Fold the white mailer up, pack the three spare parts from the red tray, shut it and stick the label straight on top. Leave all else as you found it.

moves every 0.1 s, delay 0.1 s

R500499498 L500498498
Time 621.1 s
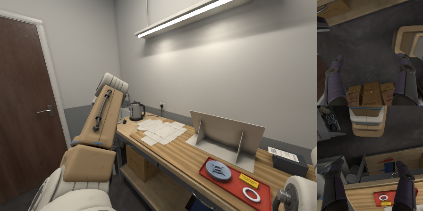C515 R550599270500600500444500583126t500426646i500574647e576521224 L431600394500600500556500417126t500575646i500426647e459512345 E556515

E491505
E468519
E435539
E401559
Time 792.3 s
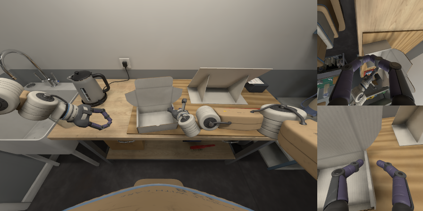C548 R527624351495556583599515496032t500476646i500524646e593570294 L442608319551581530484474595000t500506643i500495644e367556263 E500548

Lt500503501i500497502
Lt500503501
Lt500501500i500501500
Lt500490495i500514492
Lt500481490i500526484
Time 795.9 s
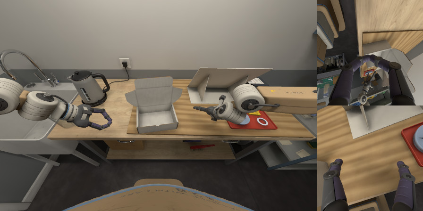C548 R578625344510581558590516461126t500423645i500576646e619544285 L442608319551581530484474595000t500506643i500494644e367555262 E500548

R551499492491510501500 Li500498501
R552499492491511500500 Lt500497499i500504498
R552499493491511500500 Lt500487495i500517491
R552500493491510500500e510492489 Lt500480489i500528482
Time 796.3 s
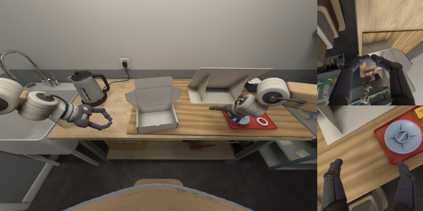C548 R601625341517588544583511445126t500423645i500576646e627542277 L442608319551581530484474595000t500508644i500494645e366556263 E500548

R552500492491510500500e507493491 Lt500483491i500525485
R552499492491511499500e504496496 Lt500490495i500516492
R550499493491511499500e500497501 Lt500497498i500506497
R533499495494507499500e498497504 Lt500503501i500498501
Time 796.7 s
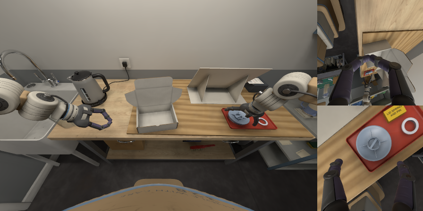C548 R620626338522593530575504434126t500423645i500576646e630540274 L442608319551581530484474595000t500506643i500495644e366556263 E500548

Lt500503501i500498501
R500498498 Li500498501
Lt500498499i500503499
Lt500488494i500517491
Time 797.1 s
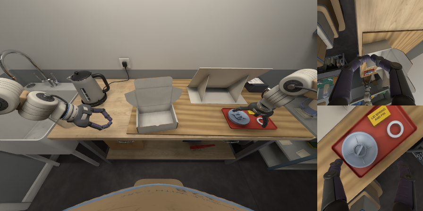C548 R629626337524594524571500429126t500423645i500576646e630539274 L442608319551581530484474595000t500509644i500493645e366556263 E500548

Lt500480489i500528482
R499499500 Lt500483490i500524484
Lt500490495i500515492
R498498499 Lt500498499i500506498
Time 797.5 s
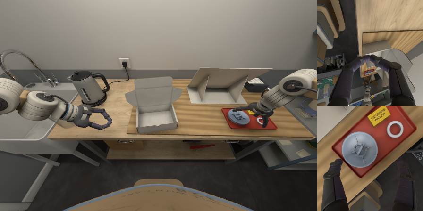C548 R629626337524594524571500429126t500423645i500576646e629539274 L442608319551581530484474595000t500505643i500495644e366556263 E500548

R499498499 Lt500504501i500497501
Li500497501
hold
Lt500496499i500505498
